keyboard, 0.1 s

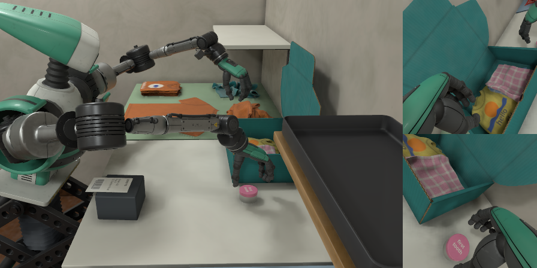R 139 550 949, 0 100 0, 88 0 47, 78, tips 15 0 125, 21 93 126, 4 94 125, -12 94 122, -27 93 108. L 123 406 1274, 9 100 0, -88 8 46, 20, tips 15 -29 124, 21 -64 125, 4 -64 125, -13 -65 121, -28 -67 109. Base. Camera 1418, 0 40 92, 100 0 0

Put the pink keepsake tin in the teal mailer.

R> d1 f7 x1
